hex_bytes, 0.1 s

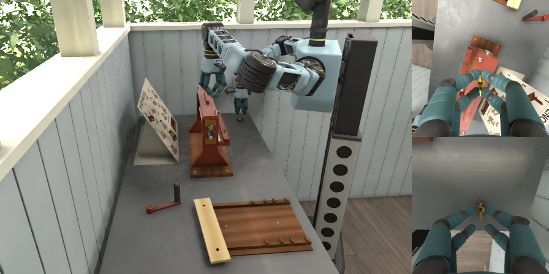R 186 643 1646, 0 100 0, -12 0 99, 17, tips 19 -17 131, 19 16 131, -19 16 131, -19 -16 131. L 25 384 1172, 1 100 0, -91 0 -41, 0, tips 19 7 130, 19 -7 130, -19 -7 131, -19 7 131. Base. Camera 705, 0 44 90, 100 0 0

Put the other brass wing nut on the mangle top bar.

7FE8048478007FC81DD85800800800800800800800800800800800800800800800800800800FFF800800800800800800800800800800800800800800800
